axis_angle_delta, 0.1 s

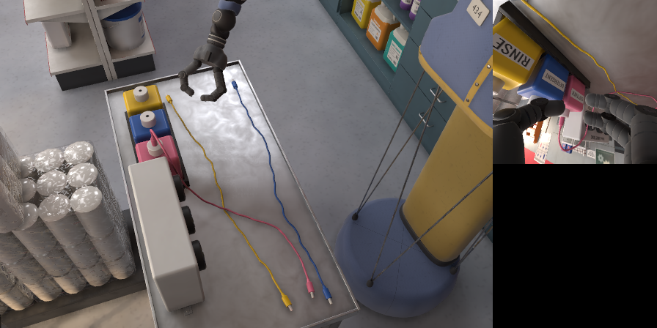R 742 -462 187, 57 48 -67, -71 69 -11, 28, tips 0 -26 159, 15 25 160, -15 24 160. Camera 995 572 1275, -22 -54 -81, -92 38 0

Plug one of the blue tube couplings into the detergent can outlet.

position: -2.6 -2.4 -1.1; rotation: -0.65 0.57 0.50 10.9; gripper: 2.9; thumb: 0.0 0.0 0.0; index: 0.0 0.0 0.0; middle: 0.0 0.0 0.0
